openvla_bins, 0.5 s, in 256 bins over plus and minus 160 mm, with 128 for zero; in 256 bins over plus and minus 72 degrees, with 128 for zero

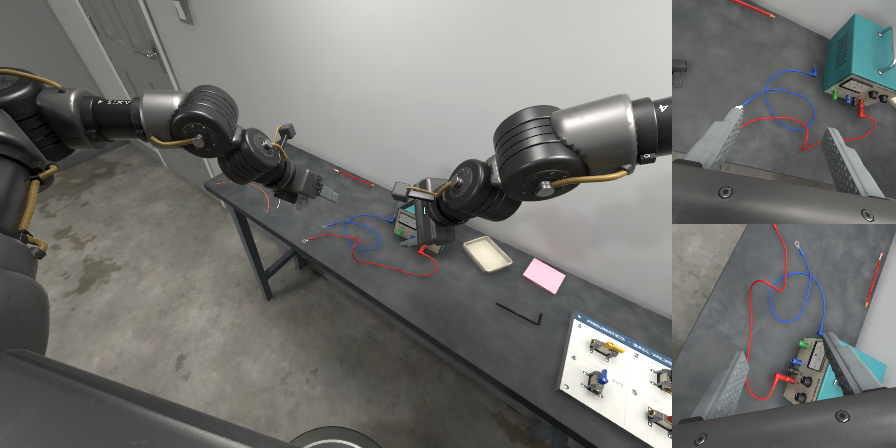R 145 1 574, -27 22 94, -2 -97 22, 72. L -41 -72 632, 50 19 85, 80 29 -53, 76. Camera 611, 0 -68 -73

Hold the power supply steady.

136 136 146 142 149 194 137 194 120 135 122 135 122 146
